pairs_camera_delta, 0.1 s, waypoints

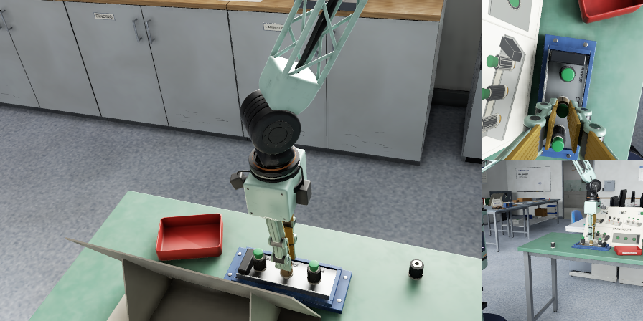R 90 195 1085, 13 77 62, 36 -62 70, 19. Camera 921, -11 -77 -63

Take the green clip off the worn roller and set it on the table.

position x=-3 y=-2 z=+0 rotation rx=-2.7 ry=+4.4 rz=-4.9 grip=-19
